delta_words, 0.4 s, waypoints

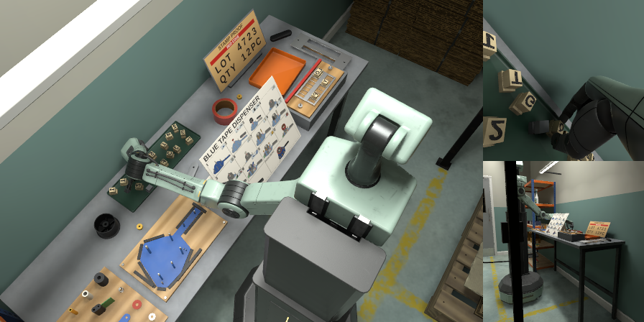R -399 1412 828, 27 89 37, -73 -6 68, 10, tips 20 35 148, 21 75 150, 8 52 89, -13 49 79. Base. Camera 2296, -2 87 50, 100 2 0

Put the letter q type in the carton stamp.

R down 1 tipaway 0 close 10t500508499i501492498m500500497r500500497 B500500500
